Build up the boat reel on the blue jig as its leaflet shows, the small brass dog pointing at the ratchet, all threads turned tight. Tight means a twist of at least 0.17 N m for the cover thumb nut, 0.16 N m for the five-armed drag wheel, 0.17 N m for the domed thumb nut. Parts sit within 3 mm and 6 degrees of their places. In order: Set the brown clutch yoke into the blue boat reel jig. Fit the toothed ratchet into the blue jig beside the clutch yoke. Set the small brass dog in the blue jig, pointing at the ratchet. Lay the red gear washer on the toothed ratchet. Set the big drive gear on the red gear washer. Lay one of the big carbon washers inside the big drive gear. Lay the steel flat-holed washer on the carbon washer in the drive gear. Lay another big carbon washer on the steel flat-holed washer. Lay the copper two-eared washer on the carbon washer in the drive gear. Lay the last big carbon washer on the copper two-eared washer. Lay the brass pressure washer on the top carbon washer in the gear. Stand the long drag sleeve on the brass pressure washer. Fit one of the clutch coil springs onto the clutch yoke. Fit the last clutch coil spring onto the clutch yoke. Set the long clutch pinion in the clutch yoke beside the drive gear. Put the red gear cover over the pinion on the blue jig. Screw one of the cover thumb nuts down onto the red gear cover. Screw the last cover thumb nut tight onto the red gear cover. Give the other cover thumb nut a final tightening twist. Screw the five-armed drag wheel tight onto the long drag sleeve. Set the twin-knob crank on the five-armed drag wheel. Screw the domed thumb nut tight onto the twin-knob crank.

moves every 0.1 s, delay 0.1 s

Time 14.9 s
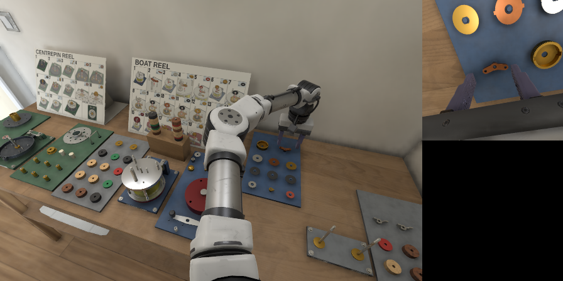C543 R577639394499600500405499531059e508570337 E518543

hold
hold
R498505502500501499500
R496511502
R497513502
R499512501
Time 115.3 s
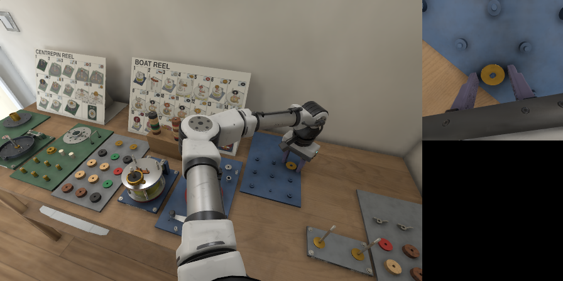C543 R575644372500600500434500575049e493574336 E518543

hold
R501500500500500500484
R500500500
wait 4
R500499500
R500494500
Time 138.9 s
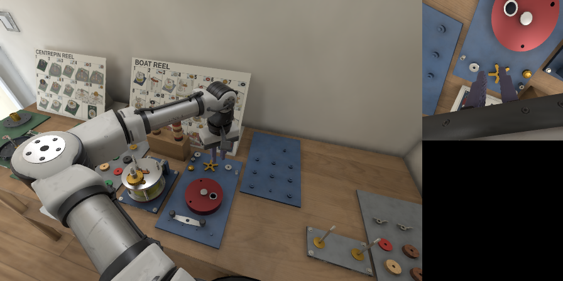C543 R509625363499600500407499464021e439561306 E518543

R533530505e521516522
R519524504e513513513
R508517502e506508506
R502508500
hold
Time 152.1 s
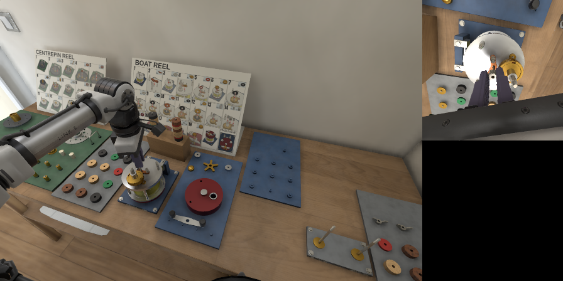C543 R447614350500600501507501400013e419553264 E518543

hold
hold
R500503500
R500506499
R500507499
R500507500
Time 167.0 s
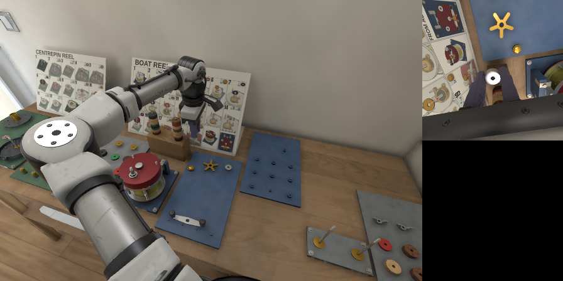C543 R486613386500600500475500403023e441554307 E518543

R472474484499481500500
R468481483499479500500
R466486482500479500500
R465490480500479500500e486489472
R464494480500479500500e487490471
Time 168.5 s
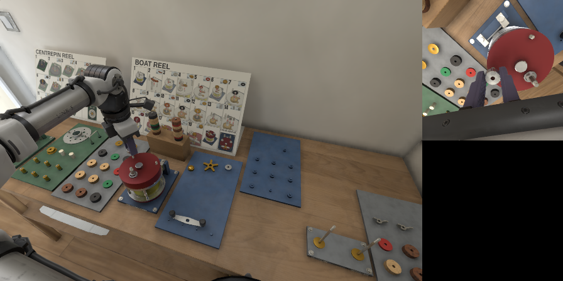C543 R439611360500600500565500424023e422548271 E518543

R500501500
hold
hold
R501502500
R501505500
R500506500
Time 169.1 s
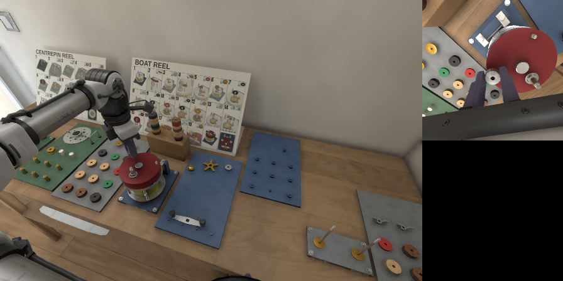C543 R439613360500600500565500424023e422548271 E518543

R500506501
R500505501
R500505500
R500504500
hold
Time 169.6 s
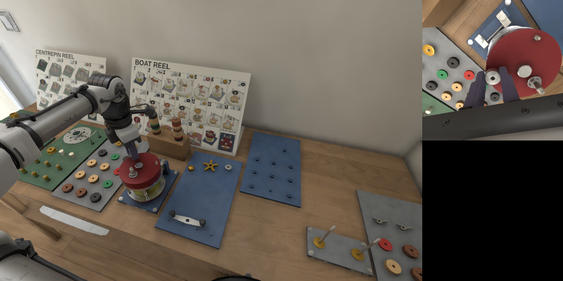C543 R439616360500600500565500424023e422550271 E518543

hold
R500501500500523500500e499503500
R500501499500548500500
R500501499500557500500e497510500
R500501499500558500500
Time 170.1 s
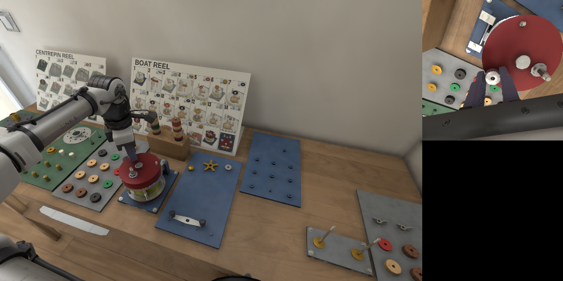C543 R439616360500600500526500403023e421552271 E518543

R500501499500558500500e497511499
R500501499500558500500
R500501499500558500500e498508499
R499501499500558500500
R499501499500558500500e498508499
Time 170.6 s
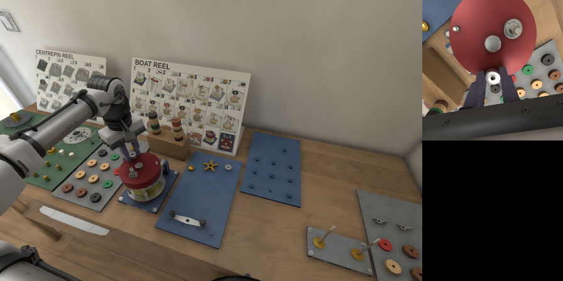C543 R439616360500600500427500432023e420557271 E518543

R499501499500558500500
R499501499500558500500e499507500
R499501499500558500500
R499501499500558500500e499506500
R498501500500558500500
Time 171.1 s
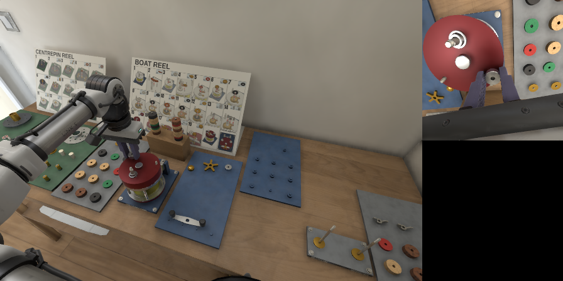C543 R438616359500600500405500532023e419562271 E518543

R499501500500557500500e499506499
R499501500500557500500
R499500500500558500500e500504501
R499500500501558500500
R499500500501558500500e499505499
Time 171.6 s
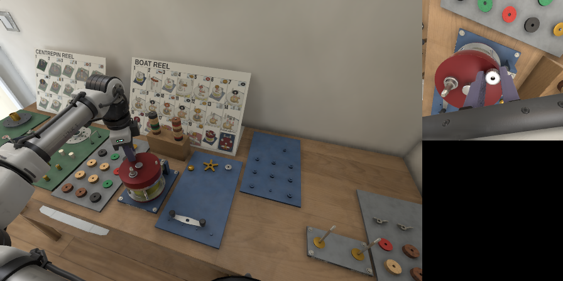C543 R438616360500600500484500599023e419565272 E518543

R499500500500558500500
R500500500500558500500e500503501
R500500500500558500500
R500500500500558500500e500503501
R500500500500554500500
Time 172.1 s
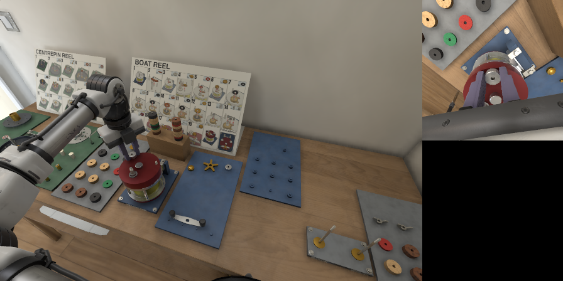C543 R438616360500600500580500561023e419568273 E518543

R500500500500534500500
hold
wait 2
R499500500500500500510
R499500500500500500508
hold
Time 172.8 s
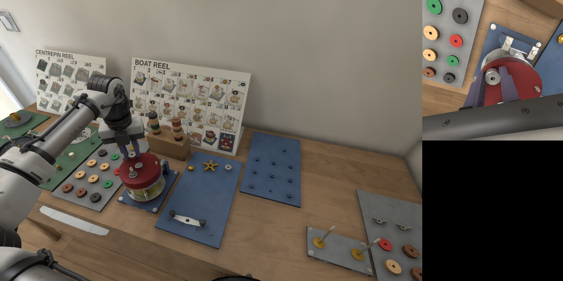C543 R438616360500600500597500524023e419569273 E518543

hold
hold
hold
R501500500500488500500e500497499
R501500499500466500500
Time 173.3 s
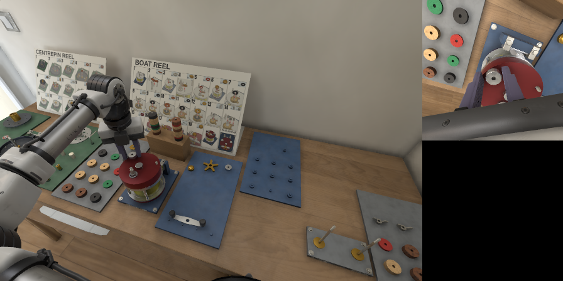C543 R438616360500600500597500526031e419569273 E518543

R501500499500450500500e500496499
R500500499500444500500e500494498
R500500500500444500500
R500500500500444500500e500495498
R500500500500444500500
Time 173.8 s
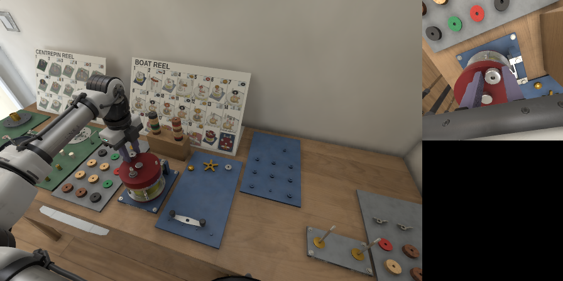C543 R438616360500600500536500593031e419567272 E518543

R500500500500444500500e500495498
R501500500500444500500
R500500500500444500500e501493501
R500500500500444500500
R500499500500444500500e501493500
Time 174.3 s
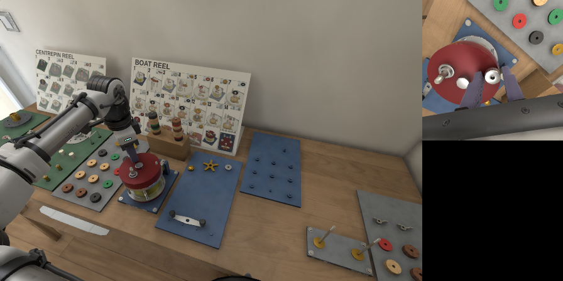C543 R438616360500600500437500578031e419564272 E518543

R500500500499444500500
R500500500499444500500e501493500
R500500500500444500500
R500500500500444500500e501492499
R500500500500444500500
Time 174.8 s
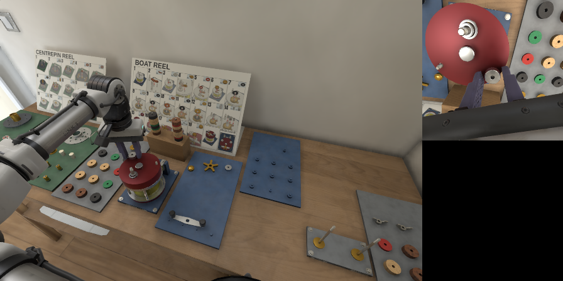C543 R438616360500600500401500484031e419561272 E518543

R500500500500444500500e502490500
R500500500500445500500
R500500500500445500500
R500500500500444500500e502491499
R500499500500444500500
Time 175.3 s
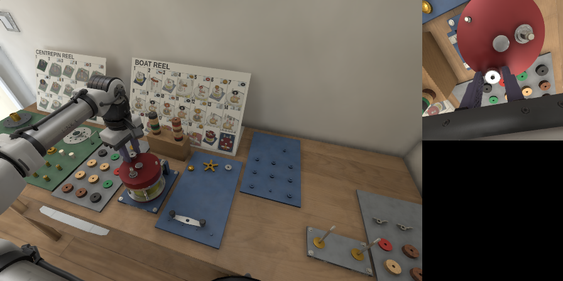C543 R438616360500600500463500407031e420557271 E518543

R500499500500444500500e502490498
R500500500500444500500
R500500500500456500500e502491499
R500500500500479500500
R500500500500495500500
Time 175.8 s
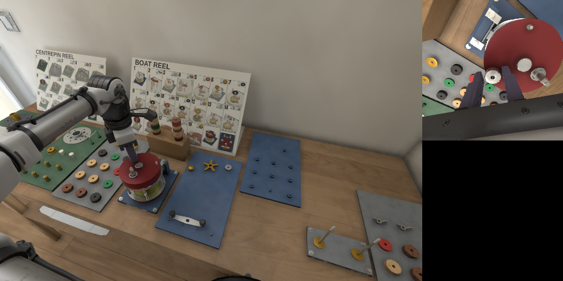C543 R438616360500600500551500414031e421552271 E518543

hold
hold
R500500500500500500469
hold
hold
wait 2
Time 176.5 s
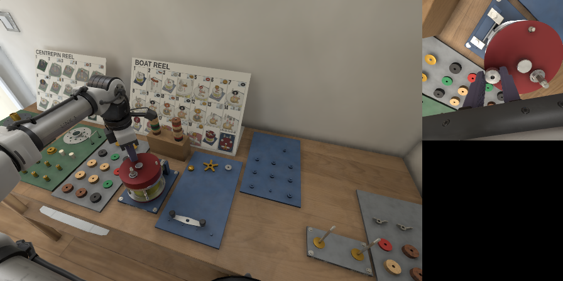C543 R438616360500600500552500415024e421551271 E518543

hold
R500500500500513500500
R500500500500535500500e498506499
R500500500500550500500
R500500500500555500500e498509500
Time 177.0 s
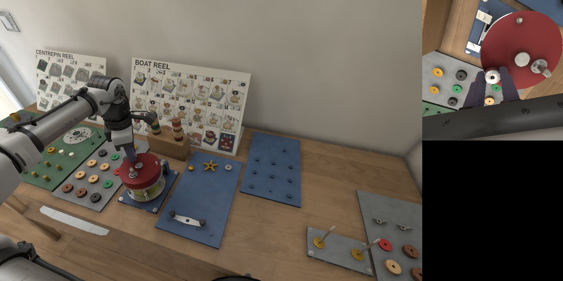C543 R438616360500600500521500402024e421553271 E518543

R500500500500556500500
R500500500500556500500e498509500
R500500500500556500500
R500500500500556500500e498508499
R500500500500556500500
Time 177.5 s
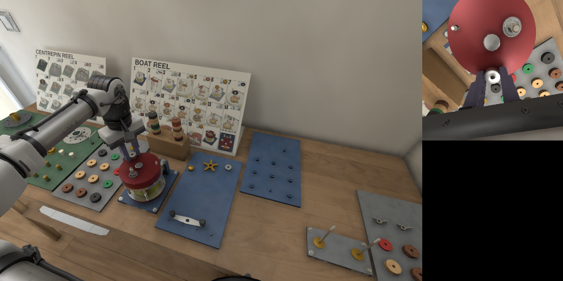C543 R438616360499600500426500433024e420558271 E518543

R500500500500556500500e499506500
R500500500500556500500
R500500500500556500500e499506500
R500500500500556500500
R500500500500556500500e499506500
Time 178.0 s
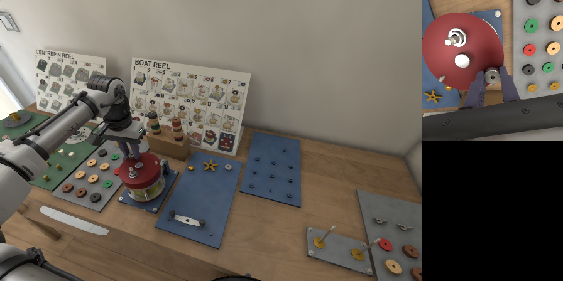C543 R438616360499600500405499530024e419562272 E518543

R500500500500556500500
R500500500500556500500e500504502
R500500500500556500500
R500500500500556500500e500502501
R500500500500556500500
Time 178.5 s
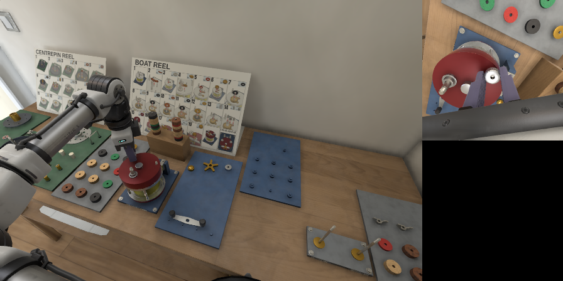C543 R439616360500600500478500598024e419565272 E518543

R500500500500557500500e500504502
R500500500500557500500
R500500500500556500500e500503501
R500500500500556500500
R500500500500556500500e500503501
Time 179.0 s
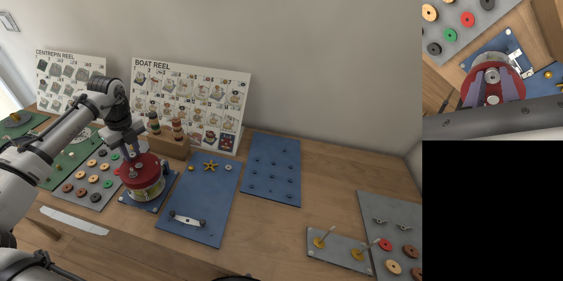C543 R439616360500600500574500567024e418568272 E518543

R500500500500543500500
R500500500500521500500
hold
hold
R500500500500500500510
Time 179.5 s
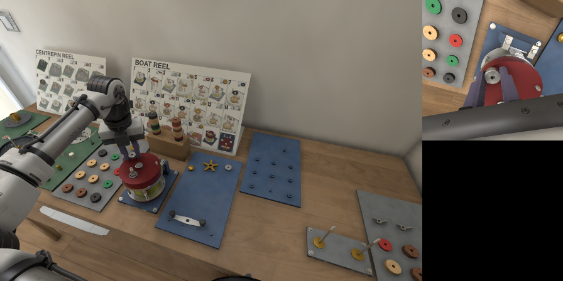C543 R439616360500600500597500523024e418569272 E518543

R500500500500500500507
hold
hold
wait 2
R500500500500496500500
R500500500500477500500e500497499
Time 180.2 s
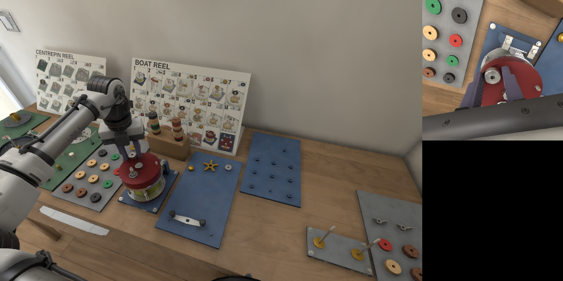C543 R439616360500600500597500523031e418569272 E518543

R500500500500456500500
R500500500500446500500e500494498
R500500500500444500500
R499499500500444500500
R500500500500444500500e500497499
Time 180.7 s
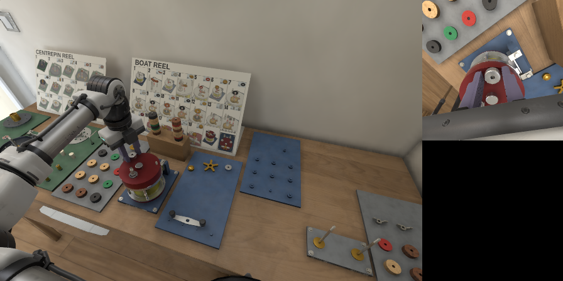C543 R439616360500600500555500584031e418567272 E518543

R500500500500444500500
R500500500500444500500e501493501
R500500500500444500500
R500500500500443500500e501493500
R500500500500443500500
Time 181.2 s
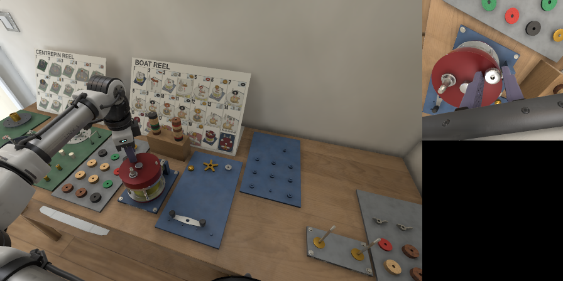C543 R438616360500600500455499589031e419565272 E518543

R500500500500444500500e501493500
R500500500500444499500
R500500500500444499500e501493500
R500500500500444500500
R500500500500444500500e501492499
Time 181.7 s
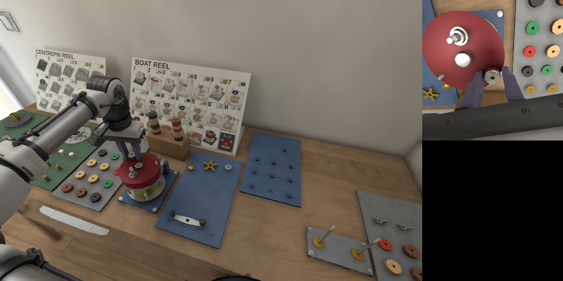C543 R438616360500600500400500505031e419562271 E518543

R500500500500444500500
R500500500500444500500e502491501
R500500500500444499500
R500500500500444499500e502491500
R500500500500444500500
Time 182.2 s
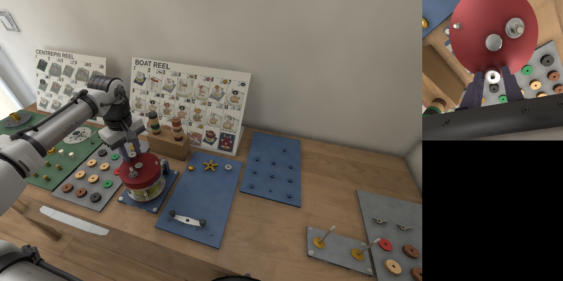C543 R438616360500600500446500416031e420558271 E518543

R500499500500444500500e502490500
R500500500500444500500
R500500500500447500500e503489500
R501500500500467500500
R500500500500488500500
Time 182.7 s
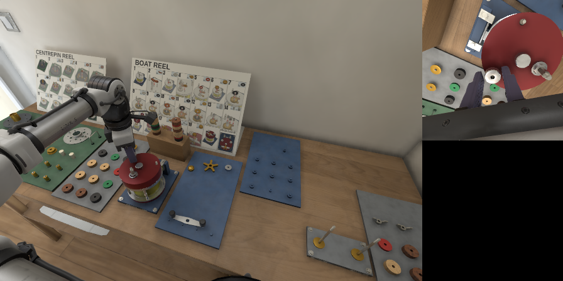C543 R438617360500600500544500410031e421552271 E518543

R500500500
hold
R500500500500501500469
hold
R500500500500500500500
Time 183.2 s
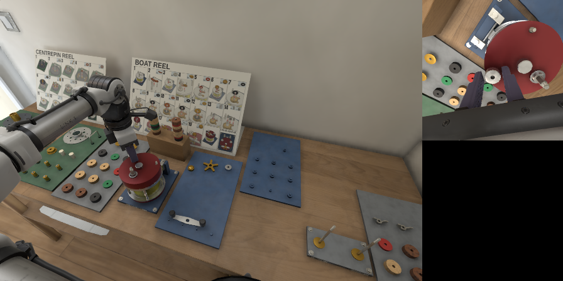C543 R438616360500600500553500415030e421552271 E518543

hold
R500500500500504500500
R500500500500523500500
R500500500500544500500e498508500
R500500500500554500500
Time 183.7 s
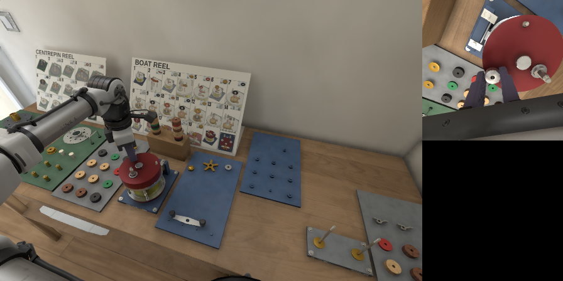C543 R438616360500600500532500405023e421553271 E518543

R500500500500556500500e498508500
R500500500500556500500
R500500500500556500500e498509500
R500500500500556500500
R500500499500557500500e498508499
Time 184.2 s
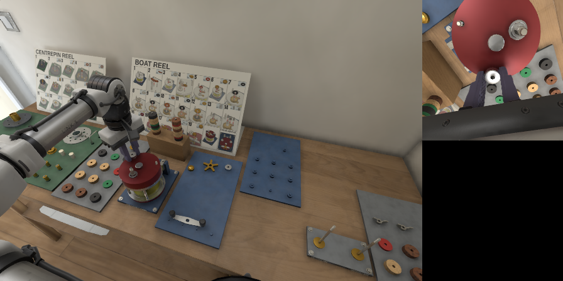C543 R438616360500600500434500425023e420558271 E518543

R500500499500557500500
R500500499500556500500e499506500
R500500499500556500500
R500500499500556500500e499505499
R499500499500556500500
